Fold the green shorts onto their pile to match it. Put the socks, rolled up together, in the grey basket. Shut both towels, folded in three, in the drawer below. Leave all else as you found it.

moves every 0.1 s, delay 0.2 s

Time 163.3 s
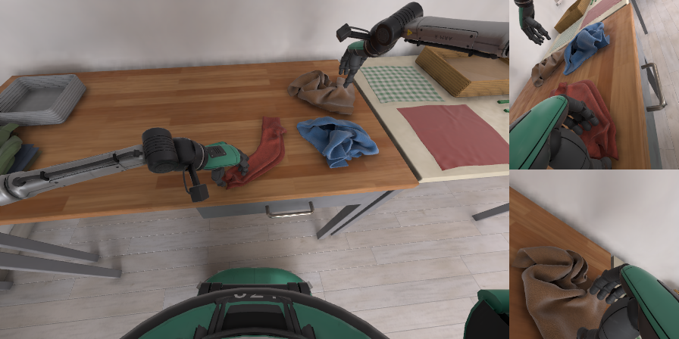C557 R572585399500600509506491599050t515515625i521579625m504579625r487580622l472582610e595523290 L485610315507600505418509444048t515485625i521422626m504422625r487421622l472419610e386554264 E500549

L500502500
L500502500
L500502500
L500502500
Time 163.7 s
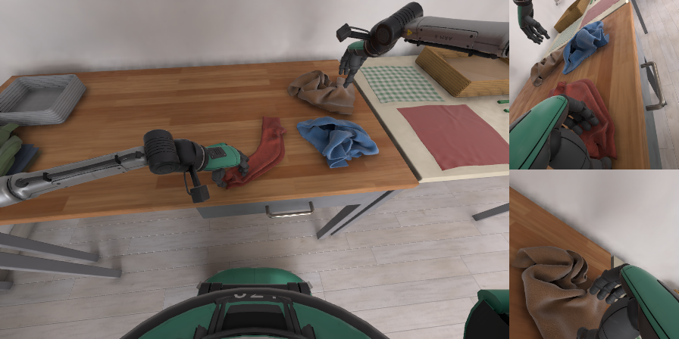C557 R572585399500600509506491599050t515515625i521579625m504579625r487580622l472582610e595523290 L485611316507600505418509444048t515485625i521422626m504422625r487421622l472419610e386555264 E500549

hold
hold
hold
Lt499500500
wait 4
L500502500500500499500t500498500i500502500m500501500r500505500l500504500
L501502500501500498500t500492499i500504499m500502499r500506500l500506500
L501502501502500497500t501487498i500507499m500503499
L501502501503500496500t501481497i500508499m500505499r500503500l500503500
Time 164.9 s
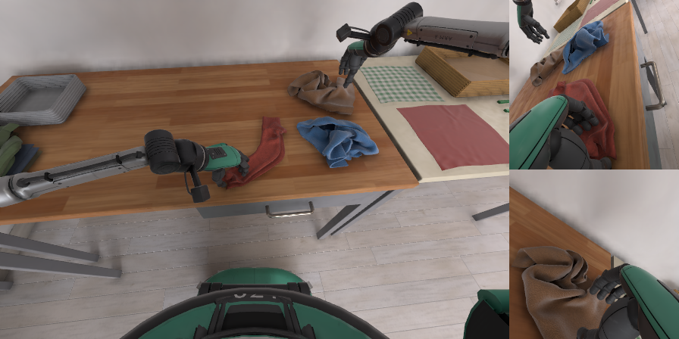C557 R572585399500600509506491599050t515515625i521579625m504579625r487580622l472582610e595523290 L485611316507600505418509444048t515485625i521422626m504422625r487422622l472420610e386555264 E500549

L501501501503500496500t501487498r500503500l500503500
L502500501502500496500t501489498i500507499m500506500r500504500l500504500
L502500501502500497500t501492499i500507499m500506500r500505500l500505500
L501501501502500497500t500493499i500506499m500506500r500505500l500505500
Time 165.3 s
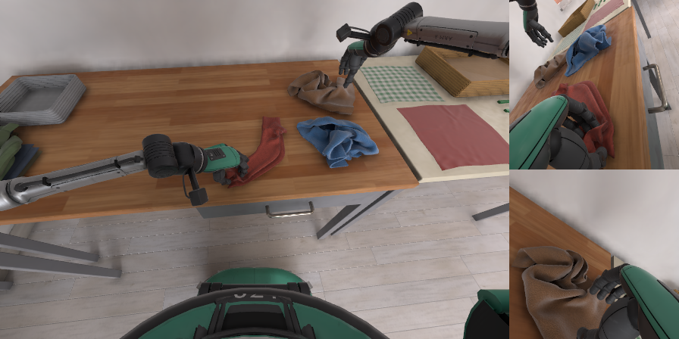C557 R572585399500600509506491599050t515515625i521579625m504579625r487580622l472582610e595523290 L486611316512599508418515444025t516469622i521431625m504427624r487429622l472426610e385555262 E500549

L501501501502500497500t500494498i500506499m500505499r500505500l500505500
L502502501503500497500t500495498i500505499m500505499r500505500l500505500
L502502501503500497500t500496499i500505500r500504500l500504499
L502502501502500497500m500503500r500503500l500503499
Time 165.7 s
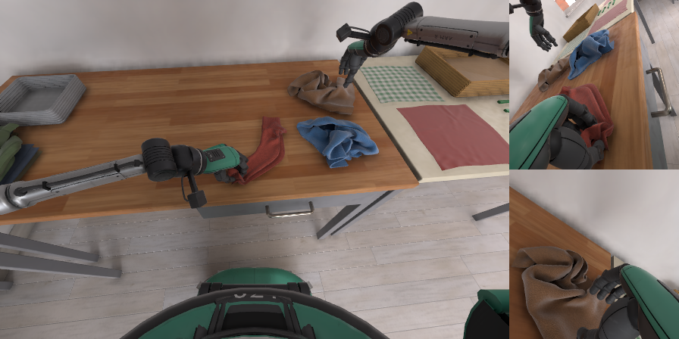C557 R572584399500600509506491599050t515515625i521579625m504579625r487580622l472582610e595523290 L487611317517598511419520445009t516460620i521438623m504434624r487435622l472433610e384556261 E500549

L501502501502500497500t500497500i500503500m500502500r500502500l500502500
L501502500502500497500t500495499i500504499m500503500r500503500l500503500
L501501501502500497500
L502501501502500497500t501495499i500505499m500503500r500503500l500503500
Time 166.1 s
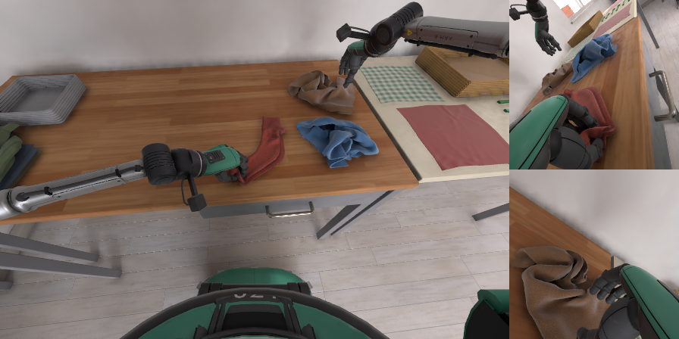C557 R572584399500600509506491599050t515515625i521579625m504579625r487580622l472582610e595523290 L488612317521597514420525445005t516459621i521441624m504437624r487439622l472436609e384557260 E500549

L502501501502500497500t501495499
L502501501502500497500i500506499m500502500r500502500l500502500
Lt501494498m500502500r500502500
Lt501493498i500507498m500502500l501502500
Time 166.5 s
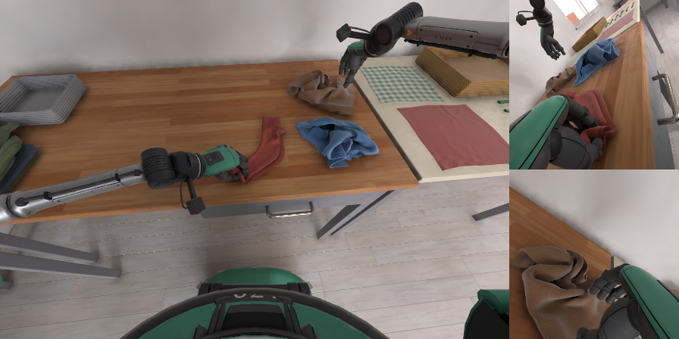C557 R572585399500600509506491599050t515515625i521579625m504579625r487580622l472582610e595523290 L489612318525595517421530446003t516458621i521441624m504440624r487442622l472440609e384557258 E500549

Lm500503500r500502500
Li499508498l500502500
L501502500t501492497
Lm500502499r500501500
Li500509497m500503499r500501500l500501500
hold
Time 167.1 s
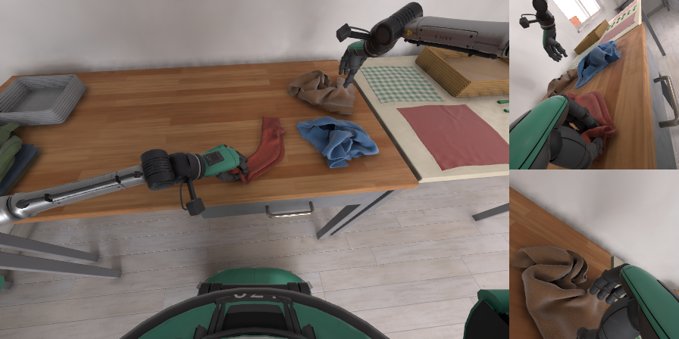C557 R572584399500600509506491599050t515515625i521579625m504579625r487580622l472582610e595523290 L489611318527595518422532447001t516458622i521441625m504443624r487446622l472444609e384558258 E500549

Lr500501500
Lt501491497l500501500
L500502500
L500500500
L501500500499500502500r500501500
L501499501497500503500
L502497501496500506500m500503499
L502494501495500508500i499510497
L503492502493500510500
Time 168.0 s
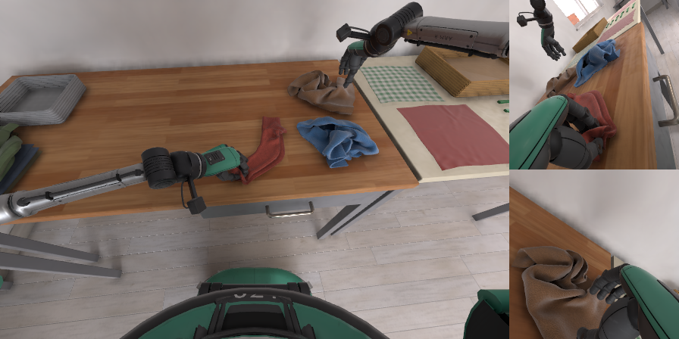C557 R572585399500600509506491599050t515515625i521579625m504579625r487580622l472582610e595523290 L489611318525596517421530446001t516458622i521441625m504443624r487447622l472444609e384557259 E500549

L504492502492500511500l500501500
L504492502492500512500t501489496r500501500
L504493502492500512500
L504494503492500512500
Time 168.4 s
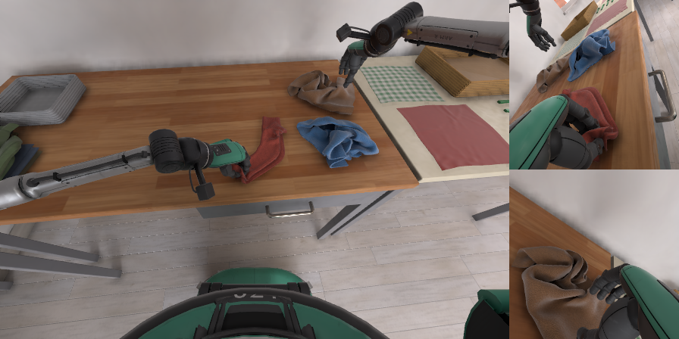C557 R572584399500600509506491599050t515515625i521579625m504579625r487580622l472582610e595523290 L490609318511599507418513444000t516458622i521442625m504444624r487447622l472445609e388557266 E500549

L504494503491500512500
L504494503491500512500m501503499
L505495502492500512500
L505496502492500512500i499510497
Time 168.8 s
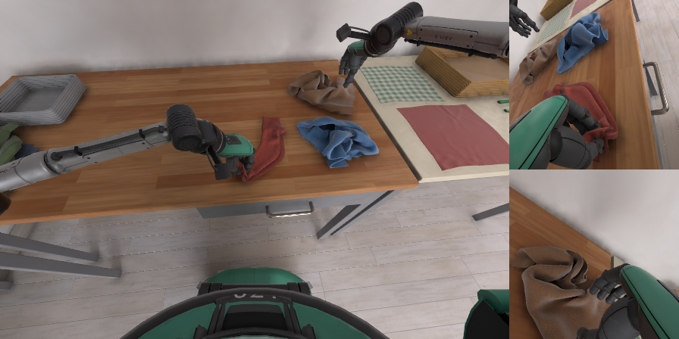C557 R572585399500600509506491599050t515515625i521579625m504579625r487580622l472582610e595523290 L491606319491599493418489444000t516458622i521442625m504444624r487448622l472445609e398555278 E500549

L505496503492500512500
L505497503492500512500l500501500
L505497503492500512500
L505498503493500512500r500501500
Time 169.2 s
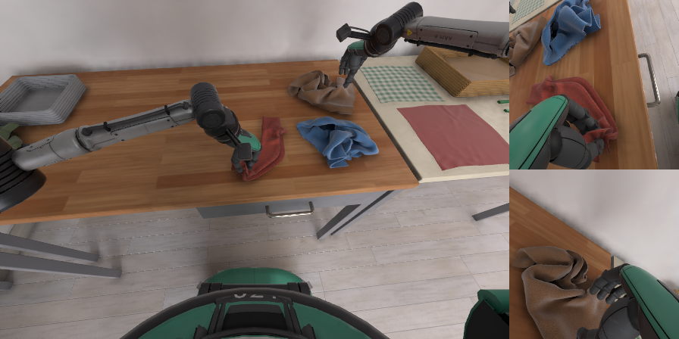C557 R572585399500600509506491599050t515515625i521579625m504579625r487580622l472582610e595523290 L492605320476595483421470447000t516459623i521442626m505445624r487448622l472445609e405554285 E500549

L506499503493500512500e526492516
L505500503492500512500e527492515
L505500503492500511500
L505501503492500511500
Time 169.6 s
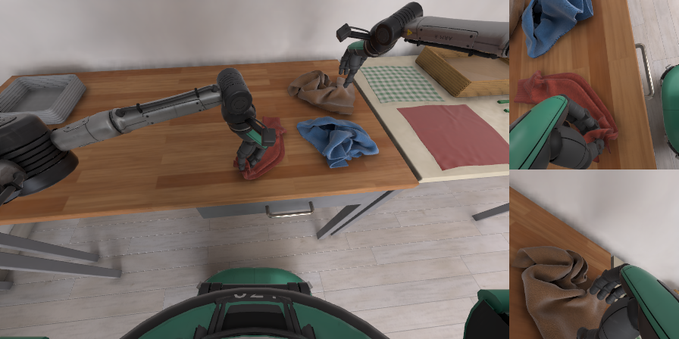C557 R572584399500600509506491599050t515515625i521579625m504579625r487580622l472582610e595523290 L493604321457586471429448452000t516459623i521443626m505445624r487449622l472446609e419551294 E500549

L505502503492500512500
L505502503492500512500
L505502503493500512500
L505502503493500512500
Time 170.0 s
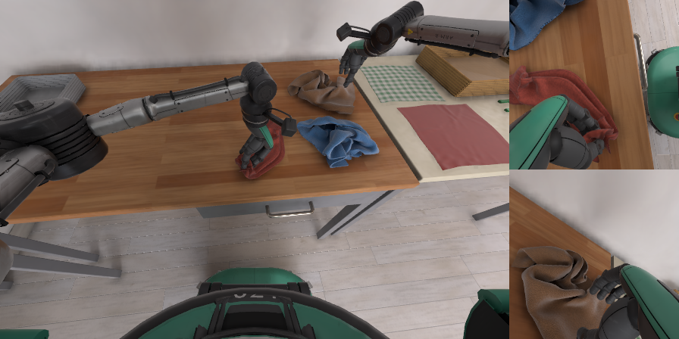C557 R572584399500600509506491599050t515515625i521579625m504579625r487580622l472582610e595522290 L495604322444573461440431459000t516459623i521443626m505445624r487449622l472446609e432549298 E500549

L505503502492500512500
L504503502493500510500e530493502
L503503502494500509500e526489502
L502502502496500507500
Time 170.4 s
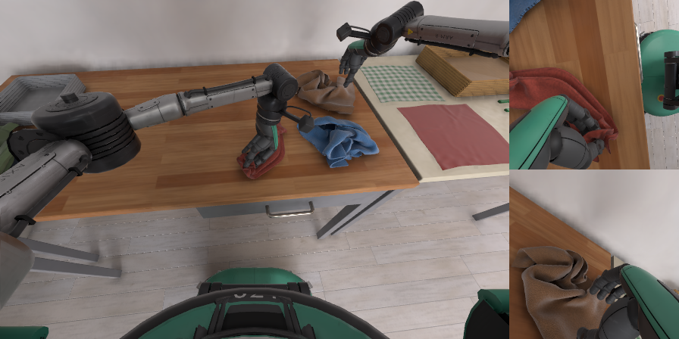C557 R572584399500600509506491599050t515515625i521579625m504579625r487580622l472582610e595522290 L496605323433558454451419467000t516459623i521443626m505445624r487449622l472446609e443549299 E500549

L502502501497500505500
Lt501488495
hold
hold
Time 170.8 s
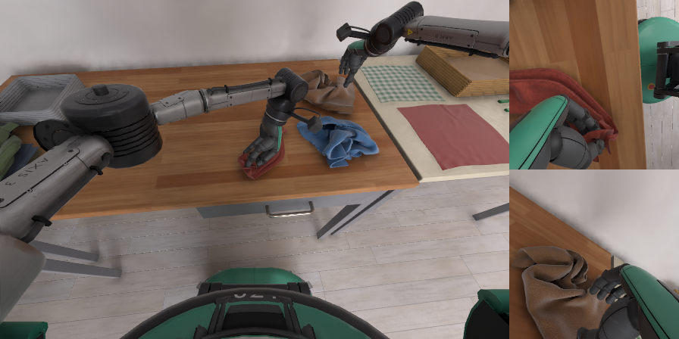C557 R572584399500600509506491599050t515515625i521579625m504579625r487580622l472582610e595522290 L497606323427547450461412474000t516459623i521443626m505445624r487449622l472446609e452546299 E500549

hold
hold
L500501500
hold
hold
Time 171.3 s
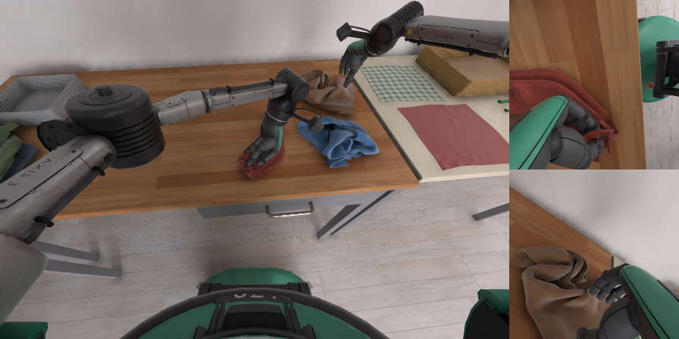C557 R572584399500600509506491599050t515515625i521579625m504579625r487580622l472582610e595522290 L497606323427547450461412474000t516459623i521443626m505445624r487449622l472446609e452546299 E500549

hold
L500499500t501489497r500499500
L500498501t500496499i500504498m500499500r500496500l500496500
Lt499506501i500497499m499495501r500493500l500492500
L501498500t499507501i500498500r500492500l500494500
Lt499513501i500492500m500491501r500489500l499490500
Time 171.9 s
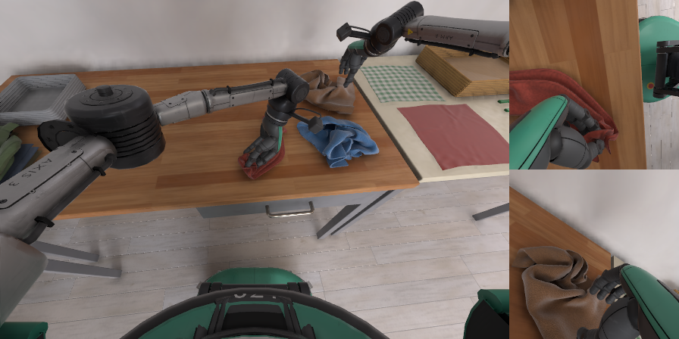C557 R572584399500600509506491599050t515515625i521579625m504579625r487580622l472582610e595522290 L497606324427547450461412474000t516459623i521443626m505445624r487448622l472446609e452546299 E500549

L500498500l500492500
L500499500t500506500l501494500
hold
hold
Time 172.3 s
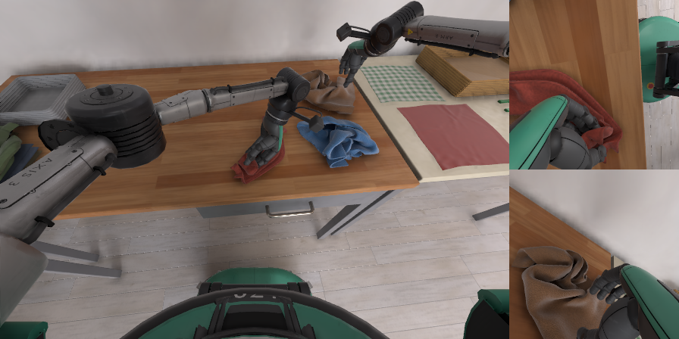C557 R572584399500600509506491599050t515515625i521579625m504579625r487580622l472582610e595522290 L497605324427547450461412474019t515470624i521436625m504436625r487436622l471434609e453546299 E500549

hold
hold
hold
L504498503
L509497505501500500500
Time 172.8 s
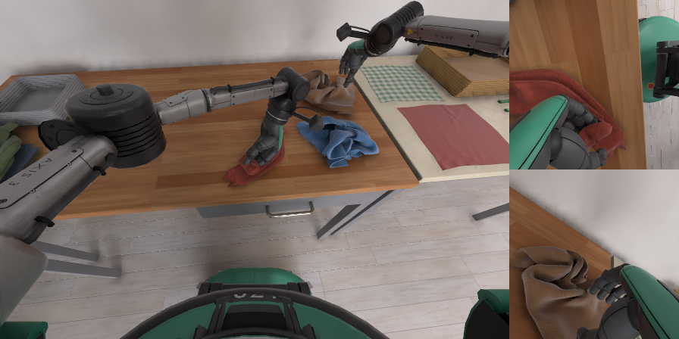C557 R572584399500600509506491599050t515515625i521579625m504579625r487580622l472582610e595522290 L498605324427547450461412474023t515472624i521434625m504435625r487434622l473432609e453546299 E500549

L513496508502500499500
L514494509502500497500t500502500i500498500m500498500r500498500l500498500
L509491506504501494500
L503488502507501490500t500503500i500497500m500497500r500497500l500496500
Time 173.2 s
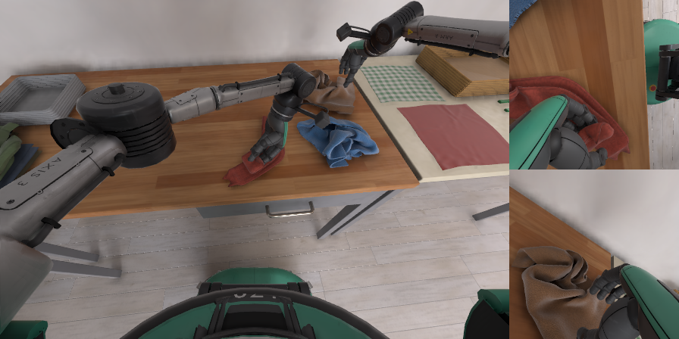C557 R572584399500600509506491599050t515515625i521579625m504579625r487580622l472582610e595522290 L502604327428548451460413472023t515472624i521434625m504434625r487434622l473432609e457545299 E500549

L498486500509500488500t500503500i500497500m500497500r500497500
L498484499509500487500t500503500i500497500m500497500r500497500l500497500
L498485498509500487500t500504500i500496500m500496500r500496500l500496500
L499486499509500487500
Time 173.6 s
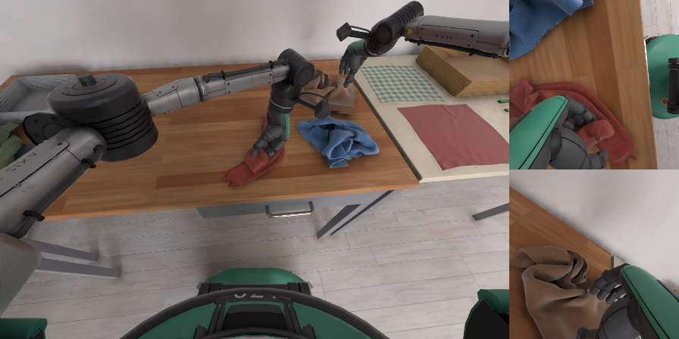C557 R572584399500600509506491599050t515515625i521579625m504579625r487580622l472582610e595522290 L503600328436563457448423464030t515475624i521431625m504431625r487431622l473428609e450543300 E500549

L499490499508500487500t500504500i500496500m500496500r500496500l500496500e468497497
L498493499508500487500
L497496498508500487500t500504500i500497500m500497500r500496500l500496500
L496499497509500486500m500498500
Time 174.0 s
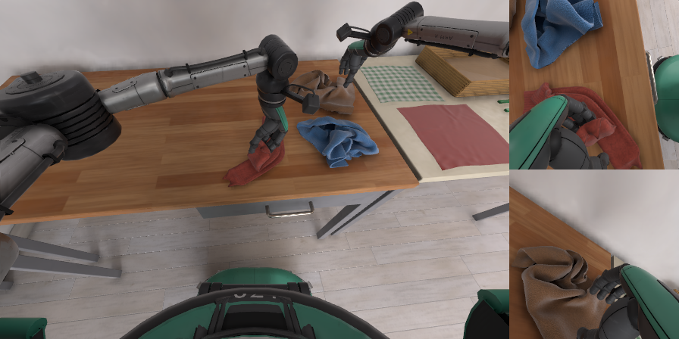C557 R572585399500600509506491599050t515515625i521579625m504579625r487580622l472582610e595523290 L503595328450580467434440455038t515479624i521426625m504426625r487426622l473424609e436542300 E500549

L495499497509500487500t500504500i500497500m500497500r500497500l500497500
L494499496509500487500r500498500l500498500
L493500495508500487500t500503500i500497500m500497500r500497500l500497500
L492500495508500487500
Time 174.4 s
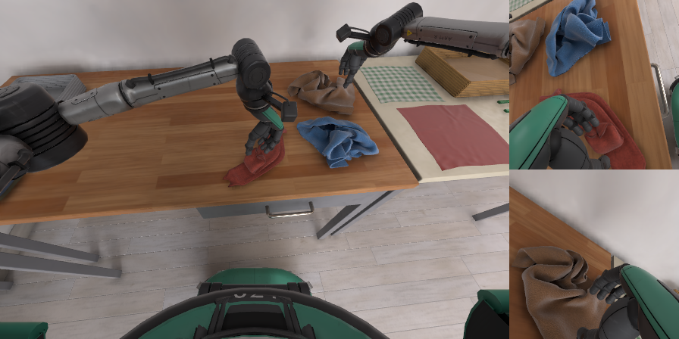C557 R572585399500600509506491599050t515515625i521579625m504579625r487580622l472582610e595523290 L502595327469593480423463448046t514484624i521423625m504423625r487422622l472420609e419545295 E500549

L492500495509500487500t501503500i500497500m500497500r500497500l500497500
L491501494509500486500
L490501493509500486500t500503500i500497500m500497500r500497500l500497500
L489502493508500487500
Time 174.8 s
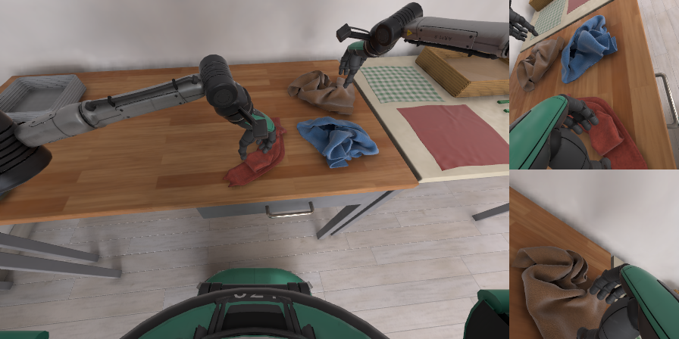C557 R572585399500600509506491599050t515515625i521579625m504579625r487580622l472582610e595523290 L500595326486599492419483444051t515486624i521420625m504420625r487420622l472417609e409548290 E500549

L490502493507500489500t500503500i500497500m500497500r500497500l500498500
L491502494507500490500
L493501495505500492500t500502500i500498500m500498500l500499500
L495501496503500495500
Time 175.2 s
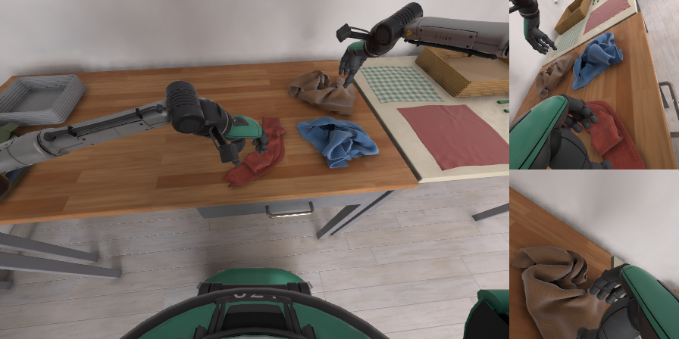C557 R572585399500600509506491599050t515515625i521579625m504579625r487580622l472582610e595523290 L496595323504600503418505444057t515489624i521417625m504417625r487416622l472414609e396551279 E500549

L498501498502500497500
hold
hold
hold
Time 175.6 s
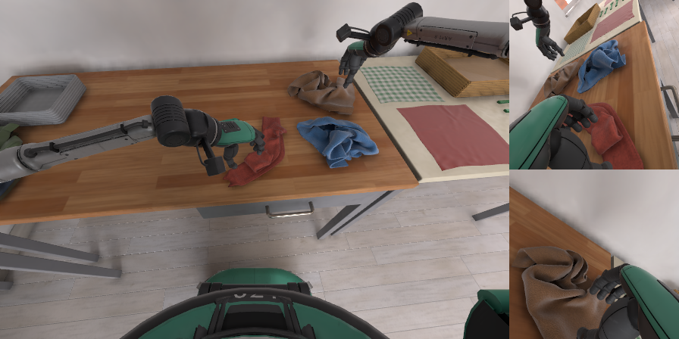C557 R572585399500600509506491599050t515515625i521579625m504579625r487580622l472582610e595523290 L495596322511599508418514444059t515490624i521416625m504416625r487416622l472413609e391552273 E500549

L497500498t500499500i500501500m500501500r500501500l500501500
L493501496499500501500t500496500i500503500m500503500r500503500l500503500
L489502493499500502500i500502500m500501500l500504500
L487504491499500502500t500491500i500504500m500502500r500505500l500505500
L486506490499500502500t500496500i500505500m500505500
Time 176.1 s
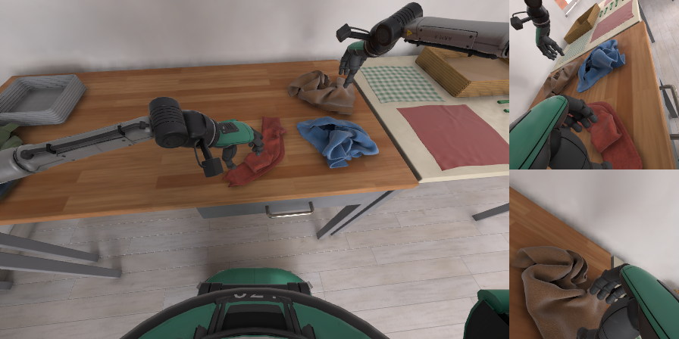C557 R572585399500600509506491599050t515515625i521579625m504579625r487580622l472582610e595523290 L493596321510599507418513444056t515488624i521418625m504418625r487417622l472416609e389551271 E500549

L486508491498500502500t500496500i500505500r500505500l500505500
L488509492498500502500t500497500i500505500m500505500r500505500l500505500
L492511494498500502500i500505500m500505500r500505500l500505500
L495512497498500502500t500497500i500505500m500505500r500505500l500504500
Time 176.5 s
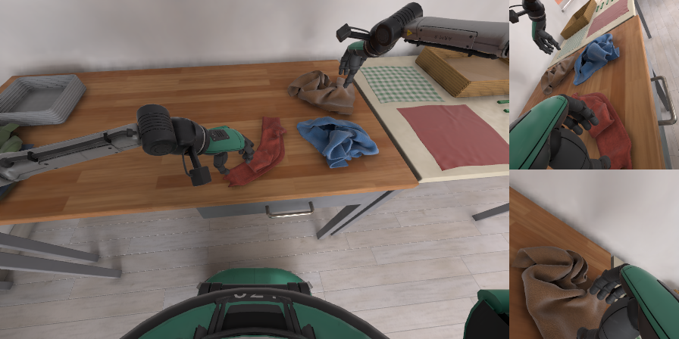C557 R572585399500600509506491599050t515515625i521579625m504579625r487580622l472582610e595523290 L487599317508600505418509444045t515483624i521423625m504422625r487423622l472421609e385550267 E500549

L498513499499500502500t500500501i500501500m500502500r500503500
L500514500t500496500i500502500m500501500e502502502
L501514499499501501500t500499500m500502500
L500510500t500496499
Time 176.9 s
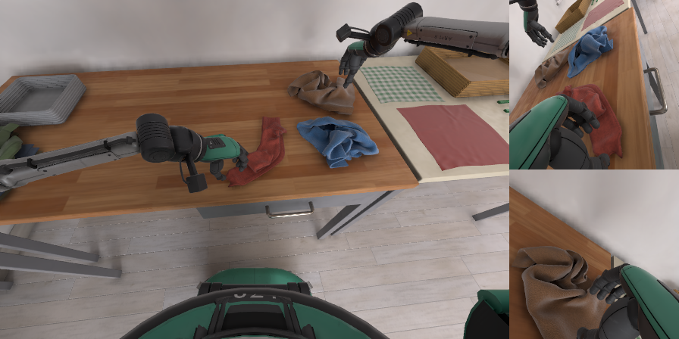C557 R572585399500600509506491599050t515515625i521579625m504579625r487580622l472582610e595523290 L485605316505600504418506444038t515480625i521427625m504427625r487428622l472426609e386551266 E500549

L500508500t501491498i500504499m500504499
L500504500t500499500i500500501m500501500
Lt500502501i500499501
hold
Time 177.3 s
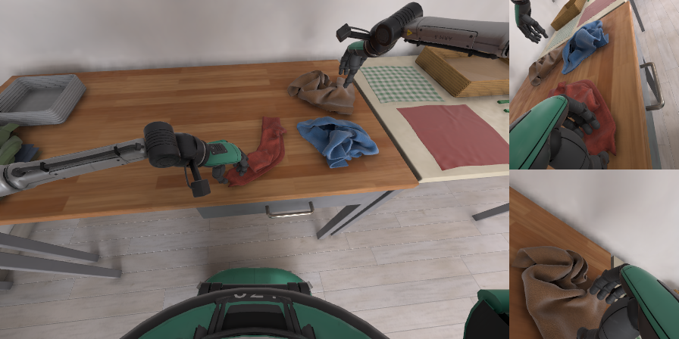C557 R572585399500600509506491599050t515515625i521579625m504579625r487580622l472582610e595523290 L485609316504600503417505444029t516474623i521430625m504430625r487428622l472426609e386552267 E500549

Lm500499500
hold
L500501500
hold
L500502500
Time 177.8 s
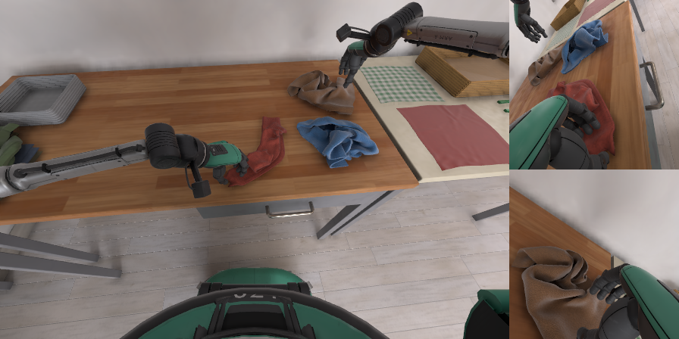C557 R572585399500600509506491599050t515515625i521579625m504579625r487580622l472582610e595523290 L485609316504600503417505444034t515477625i521429626m504429625r487428622l472426609e386552267 E500549

L500502500
L500502500
L500502500
L500502500
